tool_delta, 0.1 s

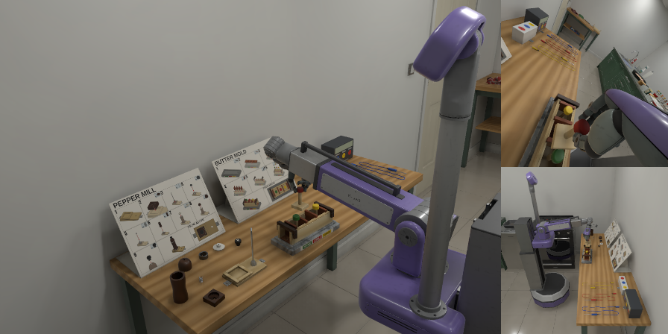R 152 774 1521, -1 100 0, 92 1 39, 20, tips 15 30 122, 21 66 123, 4 65 123, -8 31 78, -18 32 71. Base. Camera 1865, -2 40 91, 100 5 0

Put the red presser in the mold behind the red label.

R501524517500500510485t501511497i500492498m500496499r500500500l500500500 B500500500
